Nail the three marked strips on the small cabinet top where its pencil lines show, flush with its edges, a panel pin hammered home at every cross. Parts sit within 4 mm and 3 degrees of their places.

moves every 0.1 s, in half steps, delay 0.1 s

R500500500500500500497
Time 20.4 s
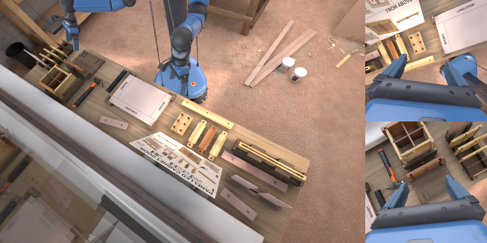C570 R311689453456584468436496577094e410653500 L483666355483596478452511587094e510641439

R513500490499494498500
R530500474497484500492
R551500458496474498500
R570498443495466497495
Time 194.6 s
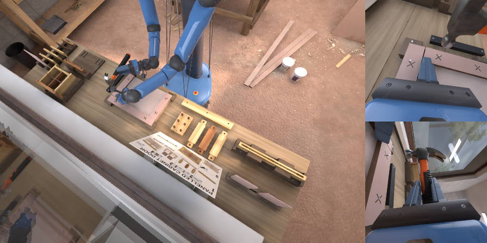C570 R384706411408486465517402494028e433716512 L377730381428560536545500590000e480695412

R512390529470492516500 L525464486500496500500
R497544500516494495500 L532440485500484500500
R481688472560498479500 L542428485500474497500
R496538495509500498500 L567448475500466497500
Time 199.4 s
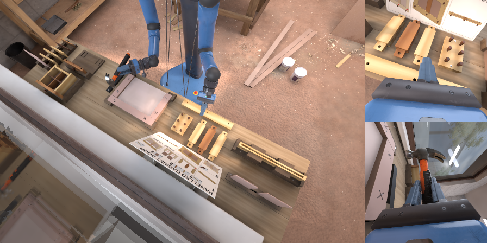C570 R384707411410486458519402493028e433716516 L513721339474565429406501535000e524716454

R499442473487490503500
R498430458481486505500 L500500500
R498426456480484503500
R499434460481484502500
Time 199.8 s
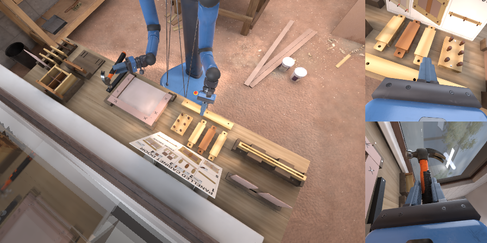C570 R384693404415480452520402505028e433716512 L513721339474565429406501535000e524716454

R499448470485488504500
R496486475497492502500
R482622464539498492500
R472714458569500484500
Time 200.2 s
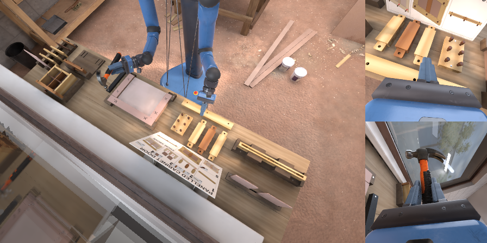C570 R382690397419479446520402509028e433716507 L513721339474565429406501535000e524716454

R496540495512500499500
R521346530447500511500
R506470508490500500500
R484654477550500489500
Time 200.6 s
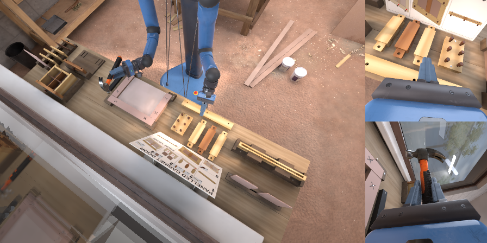C570 R382693396418482445518402506028e433716507 L513721339474565429406501535000e524716454

R495534497508500501500
R517346528447500514500
R505472506493500501500
R484654477550500489500
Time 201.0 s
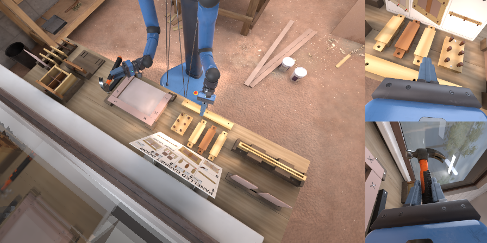C570 R382694396418481445519402506028e433716507 L513721339474565429406501535000e524716454

R496536495508500501500
R518348526447500511500
R502474506492500499500
R481656476551500491500
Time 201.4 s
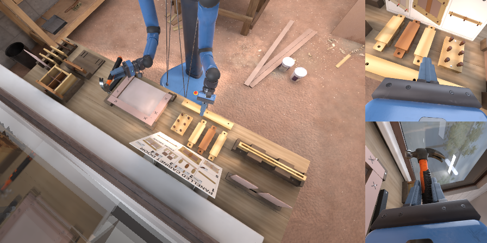C570 R382694396418482445518402506028e433716508 L513721339474565429406501535000e524716454

R495536497510500500500
R518350526447500511500
R504476505493500501500
R483658475551500491500
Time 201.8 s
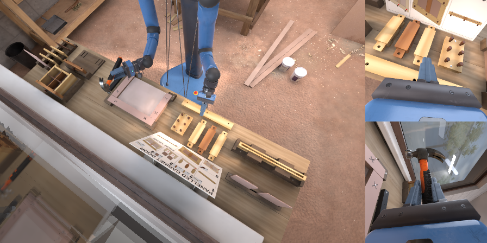C570 R382695396418482445518402506028e433716508 L513721339474565429406501535000e524716454

R495536497508500501500
R517348528449500512500
R504474505493500501500
R483658475551500488500
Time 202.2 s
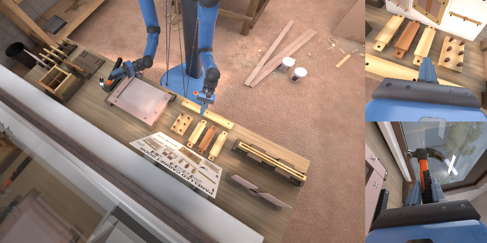C570 R382695396418481445519402506028e433716508 L513721339474565429406501535000e524716454

R496536495510500500500
R518348526449500512500
R502474506493500501500
R480658475550500489500
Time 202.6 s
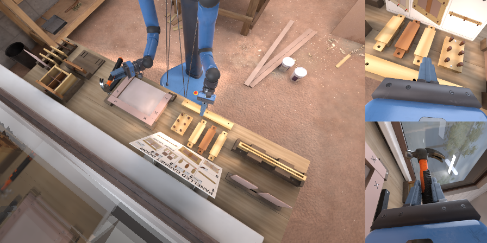C570 R382696396418481445518402506028e433716508 L513721339474565429406501535000e524716454

R496536495508500501500
R518348526449500512500
R503468508490500500500
R481656476550500489500
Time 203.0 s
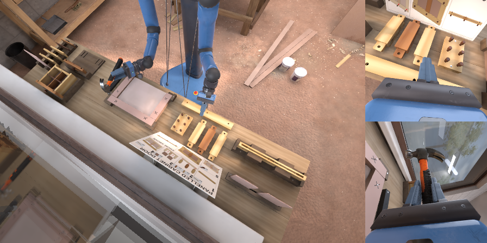C570 R382696396418481445519402507028e433716508 L513721339474565429406501535000e524716454

R486602483532500495500
R504452502482500504500
R509436508481500502500
R504470505490500503500
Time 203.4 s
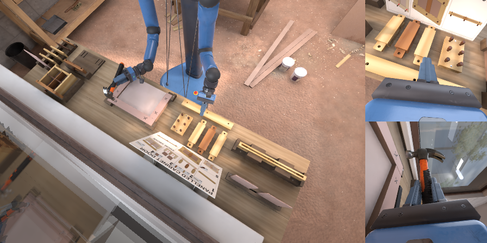C570 R381707393418490443516401495028e433716507 L513721339474565429406501535000e524716454

hold
hold
hold
hold
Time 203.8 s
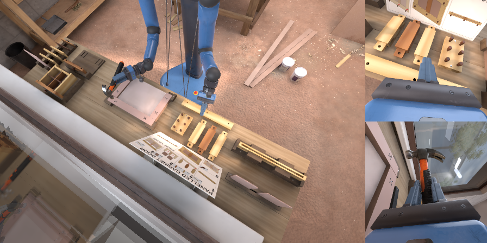C570 R381706394418489444516401496028e433716507 L513721339474565429406501535000e524716454

R501496502
hold
R501494502
hold
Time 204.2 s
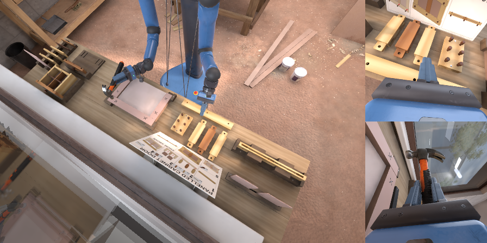C570 R381706394418489444516401496028e433716507 L513721339474565429406501535000e524716454

hold
hold
R510428520477498506500
R516394530465496507500
R497546500515496496500
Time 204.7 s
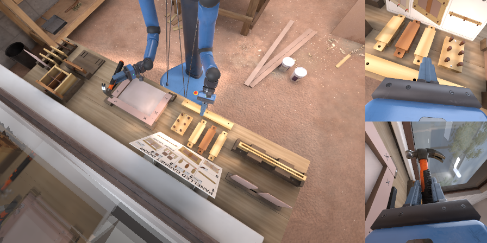C570 R382700395419484444518402503028e433716508 L513721339474565429406501535000e524716454

R477688470561498487500
R493536495510500500500
R518348526447500511500
R507472505493500501500
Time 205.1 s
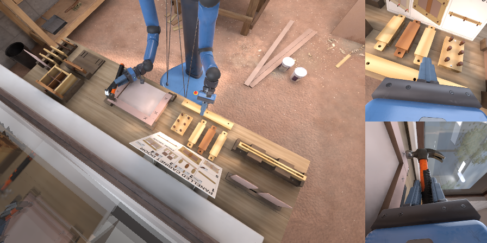C570 R381710395419492441516402492028e433716509 L513721339474565429406501535000e524716454

R483654475551500491500
R495532497507500499500
R518350526447500511500
R504472505491500502500
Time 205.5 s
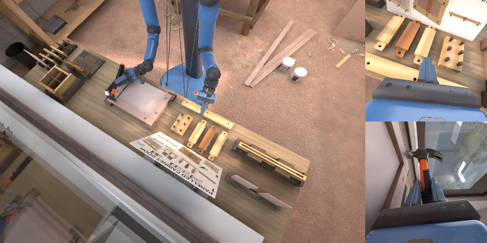C570 R381710395419492441515401492028e433716509 L513721339474565429406501535000e524716454

R481652476551500491500
R496528495507500499500
R519338528443500512500
R506458508487500503500
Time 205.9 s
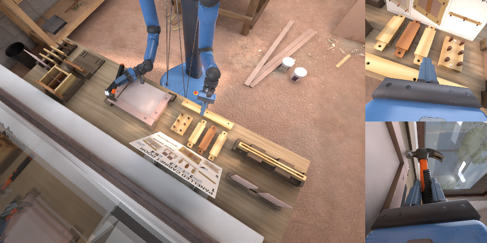C570 R381710395419492441515401493028e433716509 L513721339474565429406501535000e524716454

R481652476551500491500
R485602481533500494500
R501460502484500502500
R508438507480500503500
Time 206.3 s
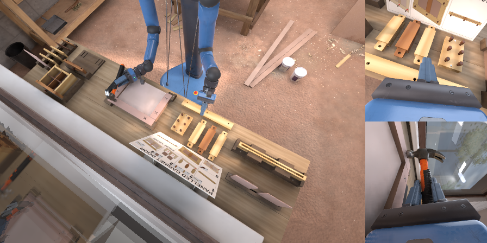C570 R380715394419496441514402487028e433716508 L513721339474565429406501535000e524716454

R505472506
hold
hold
hold
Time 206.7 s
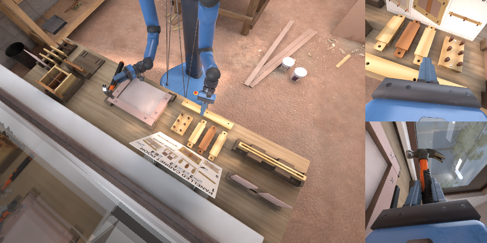C570 R381707395419490442515401496028e433716509 L513721339474565429406501535000e524716454

hold
hold
R500496500
hold
